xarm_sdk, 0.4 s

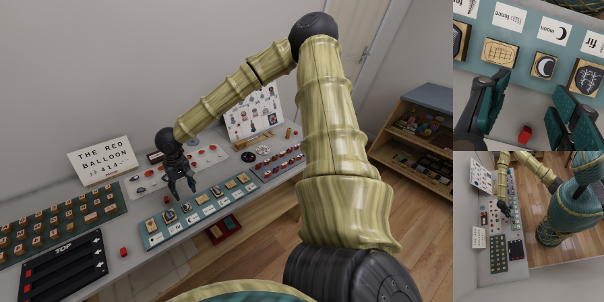R 593 -237 78, -8 -2 -100, 12 99 -3, 55. Base. Head -40 40. Camera 116 -55 682, 59 -49 -65, -64 -77 0
arm.set_servo_cartesian([592.7, -236.5, 78.0, -178.3, -4.5, 172.9])
arm.set_gripper_position(415)
base.move(0.0, 0.0, 0.0)
head.move(-39.9, 40.1)

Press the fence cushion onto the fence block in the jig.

arm.set_servo_cartesian([684.5, -269.3, 83.5, -174.7, -11.8, 171.0])
arm.set_gripper_position(462)
